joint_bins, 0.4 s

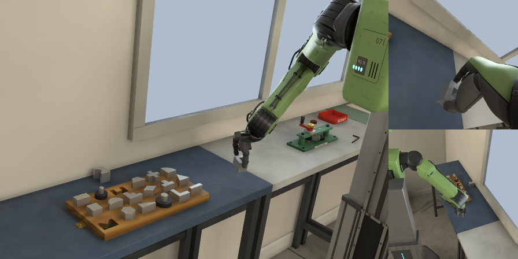R joints -52 46 117 -89 128, 90 -456 95, -14 -5 -99, -16 -98 7, 28, tips 15 17 124, 15 75 125, 7 45 63, -10 43 56. Torso joints 926. Camera 1028 752 786, -49 -79 -37, -87 48 12

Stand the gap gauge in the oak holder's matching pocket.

125 131 134 124 132 34 128 128 128 128 128 128 128 128 128 128 128 128 128
